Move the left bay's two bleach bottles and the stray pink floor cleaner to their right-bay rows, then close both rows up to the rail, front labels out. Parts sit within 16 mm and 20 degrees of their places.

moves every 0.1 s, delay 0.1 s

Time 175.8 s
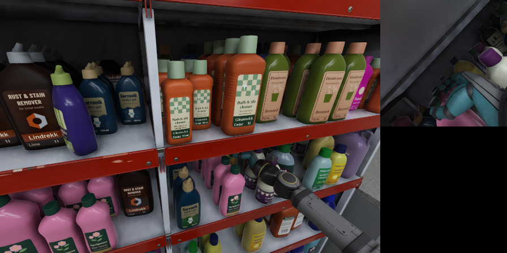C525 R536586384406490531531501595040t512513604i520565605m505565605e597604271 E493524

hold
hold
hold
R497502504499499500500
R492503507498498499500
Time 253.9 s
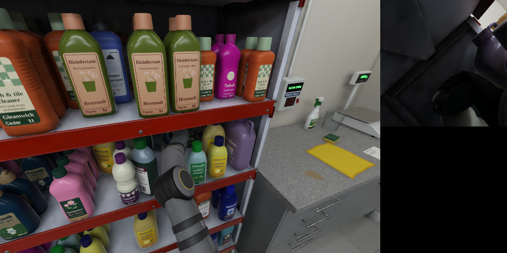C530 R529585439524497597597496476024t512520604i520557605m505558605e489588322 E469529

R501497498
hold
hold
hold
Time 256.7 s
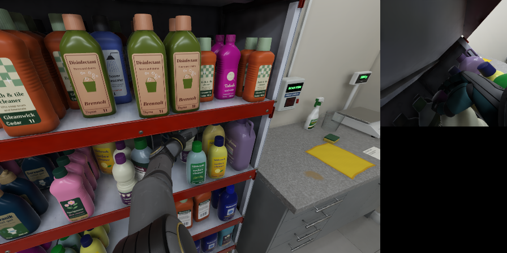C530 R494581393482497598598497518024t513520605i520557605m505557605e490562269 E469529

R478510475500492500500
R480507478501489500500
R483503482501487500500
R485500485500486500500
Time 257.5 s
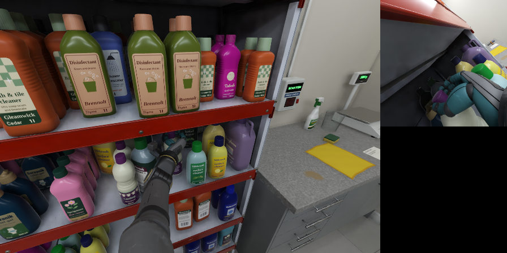C530 R481584380455497589589497545024t512520605i520557605m506558606e492564254 E469529

R495499499500495500500
R497500500500496500500
hold
R500499501
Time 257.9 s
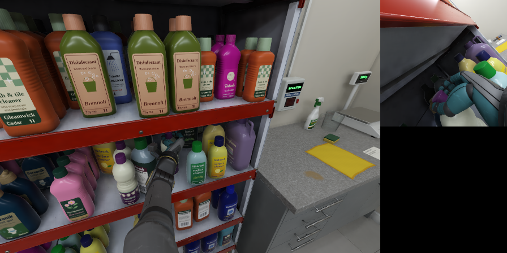C530 R479584380450497587587497549024t513520605i520557605m505557606e494563254 E469529

hold
hold
hold
hold
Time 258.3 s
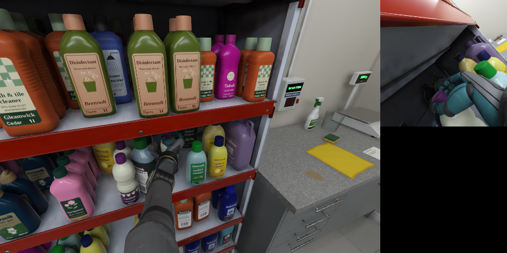C530 R479584380450497587587497550024t513520605i520557605m505557606e494563254 E469529

R501499502
hold
hold
hold
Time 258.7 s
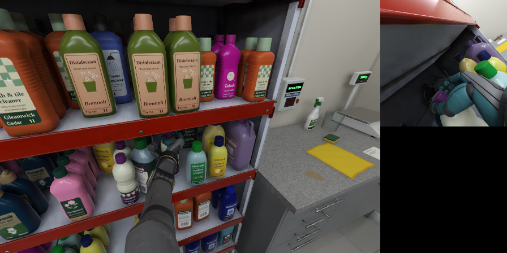C530 R479584380450497587587497550024t513520605i520557605m505557606e494563255 E469529

hold
hold
hold
hold
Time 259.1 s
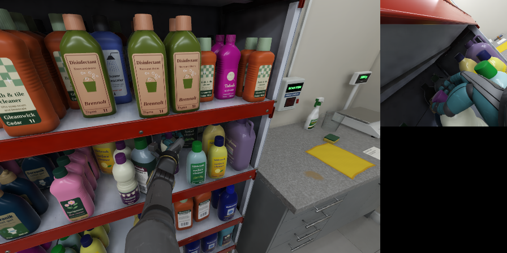C530 R479584380450497587587497550024t513520605i520557605m505557606e494563255 E469529

hold
hold
hold
hold
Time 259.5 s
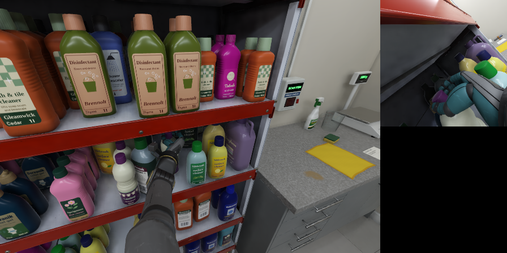C530 R479584380450497587587497550024t513520605i520557605m505557606e494563255 E469529

hold
hold
hold
hold
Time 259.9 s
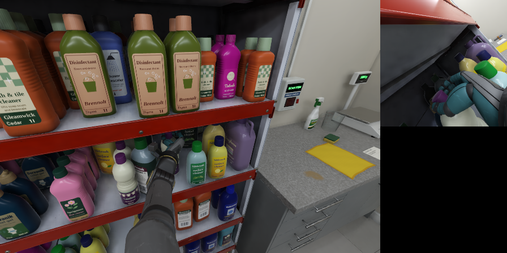C530 R479584380450497587587497550024t513520605i520557605m505557606e494563255 E469529

hold
hold
hold
hold
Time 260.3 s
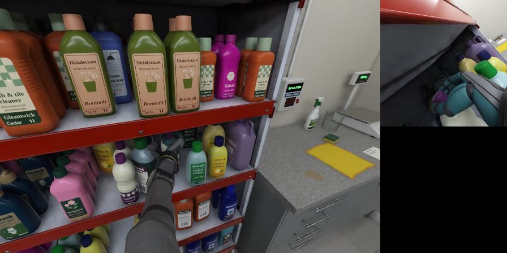C530 R479584380450497587587497550024t513520605i520557605m505557606e494563255 E469529

hold
hold
hold
B499500500
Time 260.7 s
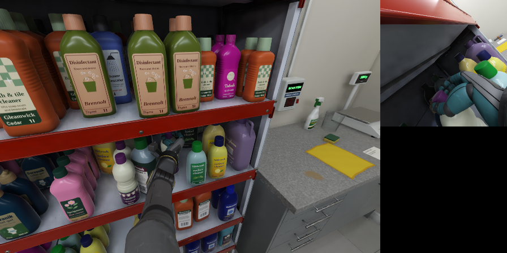C530 R479584380450497587587497550024t513520605i520557605m505557606e494563255 E469529

B491502500
B476506500
B464508500
B460509499
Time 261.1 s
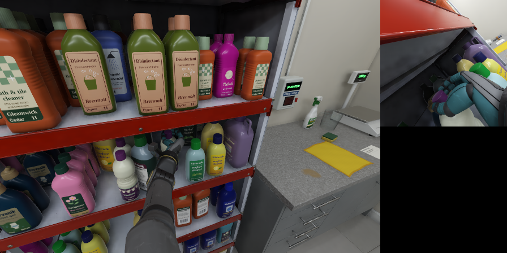C530 R479584380450497587587497550024t513520605i520557605m505557606e494563254 E469529

B466508499
R500500502 B480504500
hold
hold
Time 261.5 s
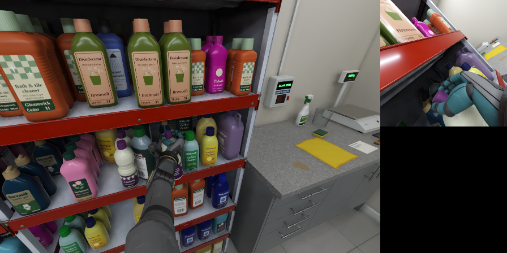C530 R479584381450497587587497550024t514520605i520557605m505557605e494563256 E469529

hold
hold
hold
hold
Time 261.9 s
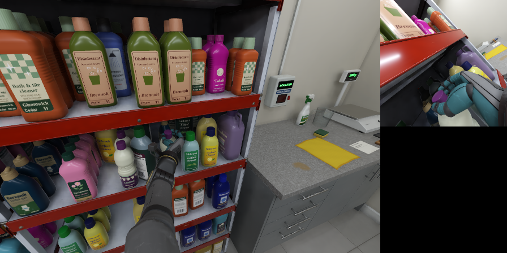C530 R479584380450497587587497550024t513520605i520557605m505557606e494563255 E469529

hold
hold
hold
hold
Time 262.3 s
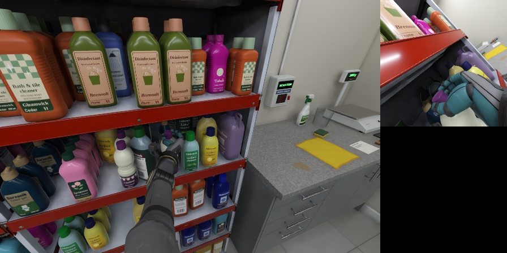C530 R479584380450497587587497550024t513520605i520557605m505557606e494563254 E469529

hold
hold
hold
Re487508495
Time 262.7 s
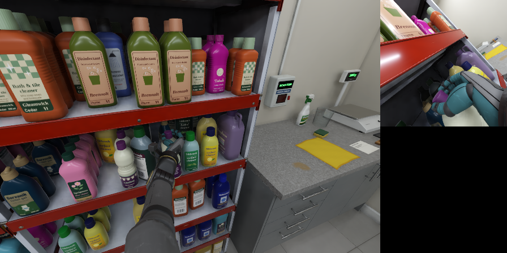C530 R479584380450497587587497550024t513520605i520557605m505557605e494563255 E469529

Re468520489
Re455531486
Re454535488
Re461535492
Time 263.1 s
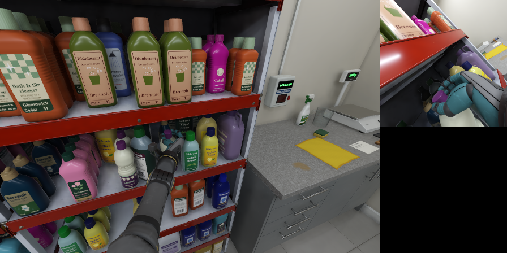C530 R479584380450497587587497550024t513520605i520557605m505557606e481572251 E469529

Re469531495
Re475527498
Re480523499
Re483520500
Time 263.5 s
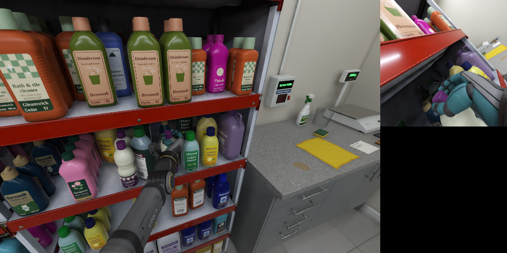C530 R479584380450497587587496550024t513520605i520557605m505557606e471583249 E469529

Re486518500
Re488516501
Re489515501
Re490515502
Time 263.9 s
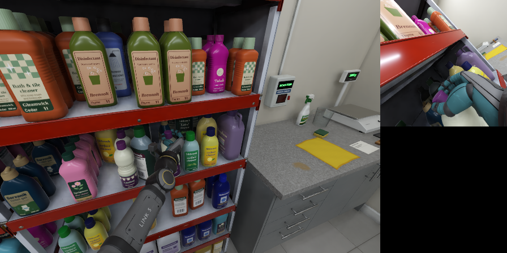C530 R479584380450497587587496549024t513520605i520557605m505557606e466589250 E469529

Re490516502
hold
hold
hold
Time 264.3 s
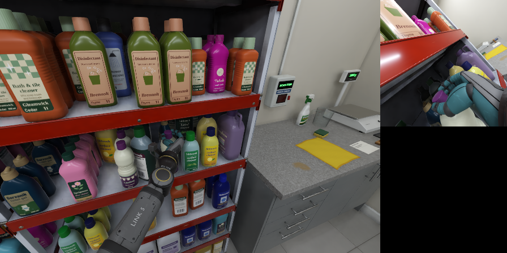C530 R479584380450497587587497550024t513520605i520557605m505557606e463593250 E469529

hold
hold
hold
hold
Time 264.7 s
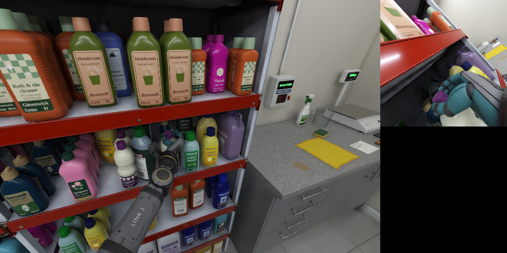C530 R479584380450497587587497550024t513520605i520557605m505557606e463593250 E469529

hold
hold
hold
hold
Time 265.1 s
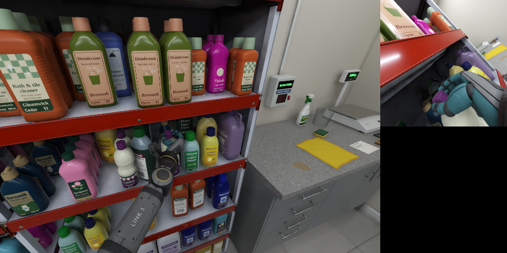C530 R479584380450497587587497549024t513520605i520557605m505557606e463593250 E469529

hold
hold
hold
hold
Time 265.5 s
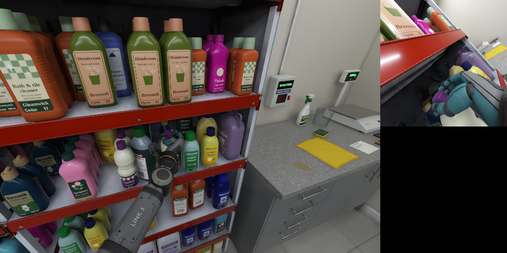C530 R479584380450497587587497550024t513520605i520557605m505557606e463593250 E469529

hold
R501499501500499500500
R501499501500498500500
R501499501500495500500
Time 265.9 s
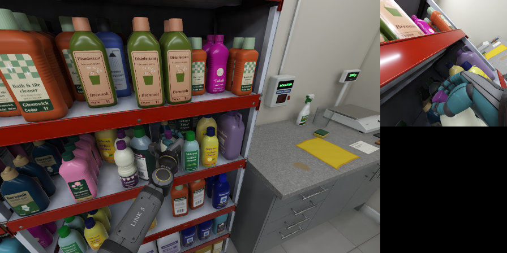C530 R479584380449497586586497550024t513520605i520557605m505557606e463593251 E469529

R501499501500493500500
R501499502500490500500e509482504
R500499503500488500500e514474506
R500499504500485500500e521465510
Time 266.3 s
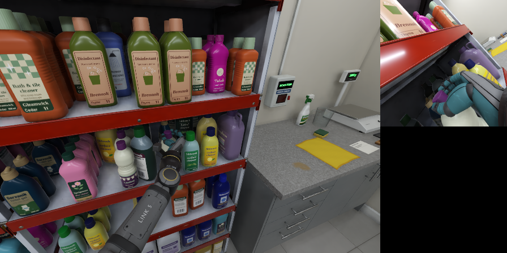C530 R479584381440497580580497560024t513520605i520557605m505557606e466587252 E469529

R500499504500482500500e526461514
R501499503500480500500e529461518
R501499503500480500500
R501499502500481500500
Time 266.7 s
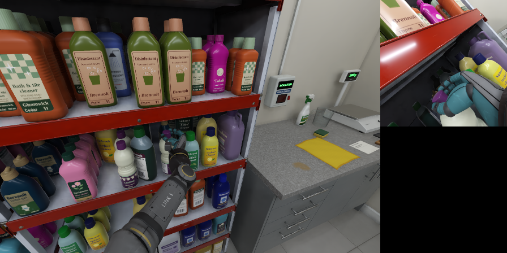C530 R478584381423497564564497577024t513520605i520557605m505557606e476574258 E469529

R501499502500482500500
R501499501500483501500
R501499501500485501500
R500499500500488500500
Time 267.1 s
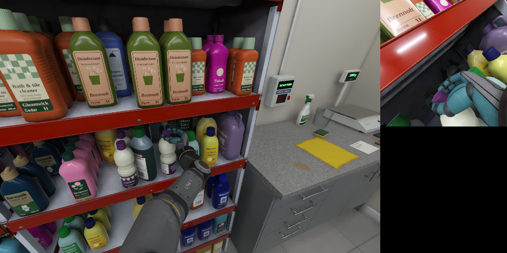C530 R477584381411496545546497589024t513520605i520557605m505557606e485565265 E469529

R501499500500491500500
R500499501500494500500
R501500501500496500500
R500502501
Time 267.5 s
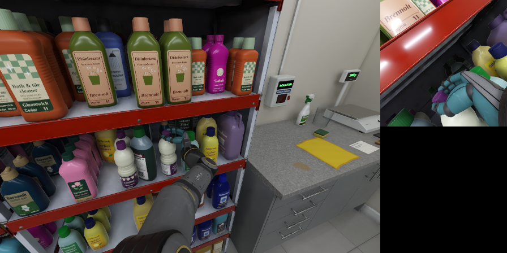C530 R477585380407497537537497593024t513520605i520557605m505557606e489563269 E469529

R500504500
R500506500
R501505500
R501503501
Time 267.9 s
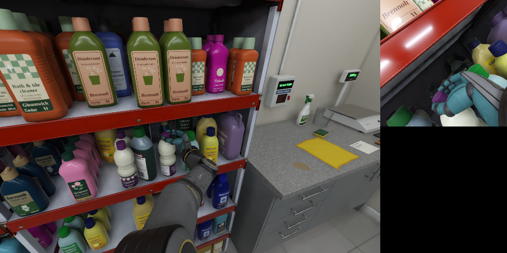C530 R477586380407496536537497593024t514520605i520557605m505557606e490562270 E469529

hold
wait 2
R500501501
R500502502t501514496i499493498m500493497
R500502503t500505499i500498499m500498499
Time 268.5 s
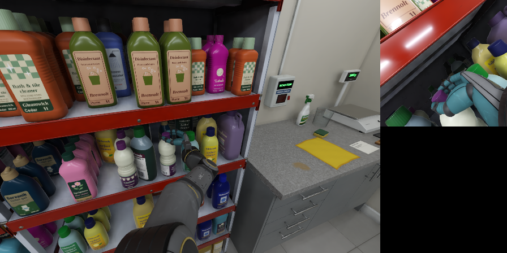C530 R477586381407496536537496593024t515520605i520557605m506557606e490562271 E469529

R501501503t500499500i500501500m500501500
R501501502500503500500t500498500i500501500
R500501501500506500500t500498500i500501500m500501500
R500501499500511499500t500498500i500502500m500502500
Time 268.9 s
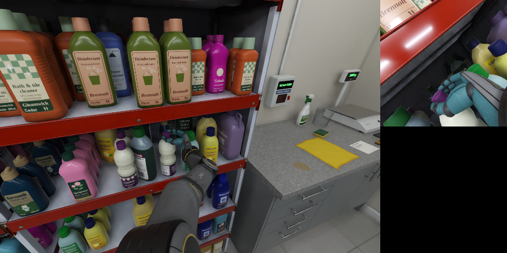C530 R477587381408496538538496592028t515518605i520559605m506559606e489563270 E469529

R499500498500516499500t499495500i500505500m500506500
R499500497500519499500t499491500i500510500m500510500
R499499497500520499500t498492500
R499499498500521499500
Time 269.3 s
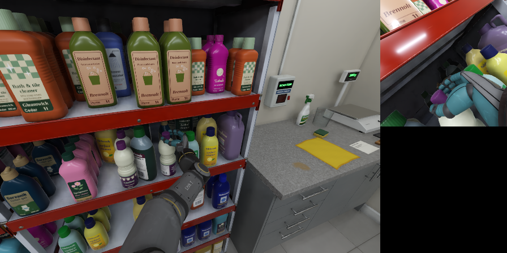C530 R478587381417498556556496583042t514512605i520566605m506567606e479570261 E469529

R499499498500521499500t499498500
R498500498500521499500
R497500498500521499500
R497500499500521499500
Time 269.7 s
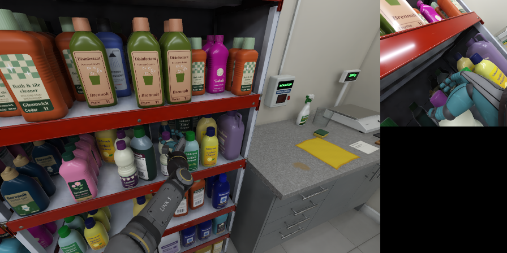C530 R478587381435499576576495565048t513509605i520570605m506570606e469583252 E469529

R497500499500521499500
R497500500500521499500
R497500500499521499500
R497500500499521499500
